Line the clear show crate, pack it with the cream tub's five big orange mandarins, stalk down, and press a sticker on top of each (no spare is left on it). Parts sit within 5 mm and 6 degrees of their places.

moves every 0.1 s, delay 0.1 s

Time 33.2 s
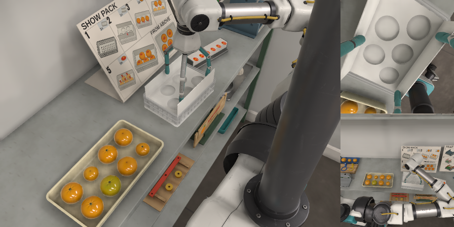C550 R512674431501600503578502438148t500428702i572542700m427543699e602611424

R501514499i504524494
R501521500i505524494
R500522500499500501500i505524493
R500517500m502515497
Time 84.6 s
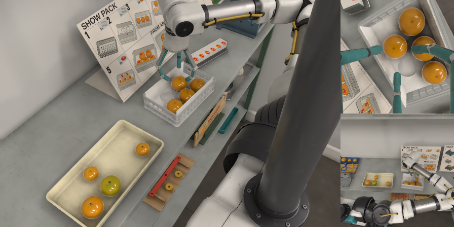C550 R506675440507599515491515402061t500463699i532519699m468518699e592604427

R462499433488483496500e453476509
R461500430488482496500i501500501e448474507
R460501429487482496500e445478506
R460502429487482496500e441482504
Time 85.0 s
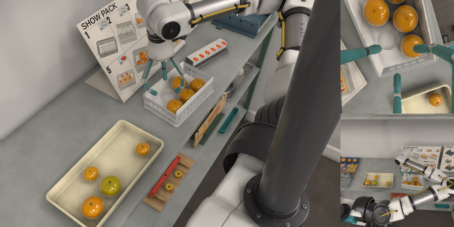C550 R495673420509599505509504400066t500461699i534520699m466520699e578596430

R460502429487482497500e438485501
R460502429487482497500e436488498
R460502429488482497500e433492495
R460502429488482497500e433494492
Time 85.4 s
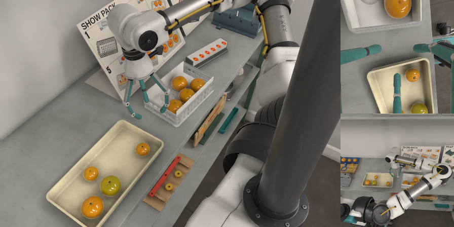C550 R482674397514599494528490405067t500461699i535520700m466520699e557589431

R460502429487482496500e430498488
R460502429487482496500e431502485
R460502429487482496500e429508481
R459502429487482497500e429511477
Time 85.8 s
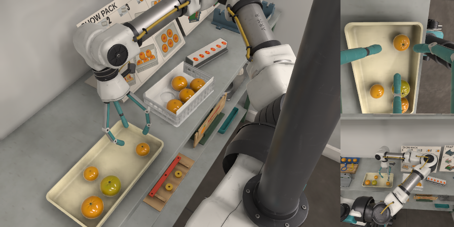C550 R470675374521597485546477414067t500461699i535520700m466520699e534587427

R460502428487482497500e431514474
R459502428488482497500e432517469
R459503428488482497500e433520464
R463503434489484497500e440520463
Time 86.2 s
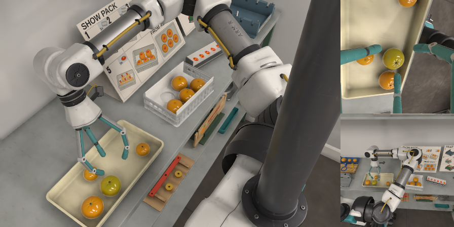C550 R457676351529593477560463429067t500461699i535520700m466520699e511590418

R470502445490487497500e452519467
R479501461493491498500e468514476
R489500478
hold
